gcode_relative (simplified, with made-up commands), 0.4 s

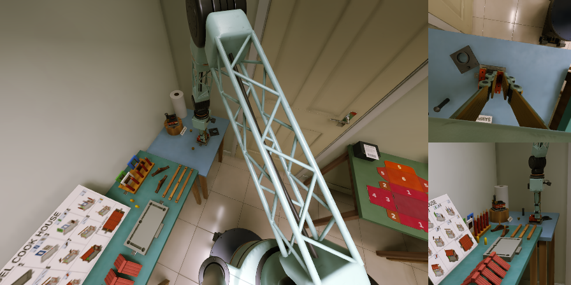R 630 535 64, 0 0 -100, -100 0 0, 16. Camera 48 236 944, 53 20 -82, 35 -94 0

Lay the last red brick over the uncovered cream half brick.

G91 G1 X-0.1 Y0.0 Z-5.0 A0.0 B0.0 C0.0 S8.7
